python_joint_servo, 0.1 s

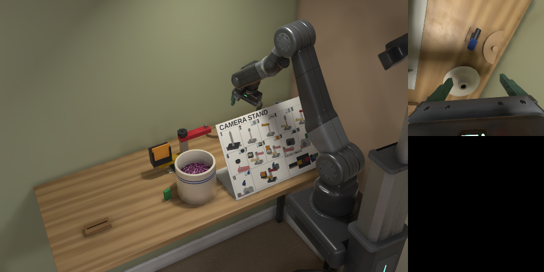R joints -13 40 86 -5 37 -105, 634 53 143, 30 1 -96, 81 53 26, 110. Torso joints 515. Base. Camera -786 801 1191, 75 -29 -60, -39 -92 -5
arm.servo_j([-0.227, 0.704, 1.498, -0.092, 0.645, -1.835])
arm.gripper.move(0.110)
torso.move(0.515)
base.move(0.000, 0.000, 0.000)

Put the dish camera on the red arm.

arm.servo_j([-0.143, 0.734, 1.491, -0.172, 0.617, -1.925])
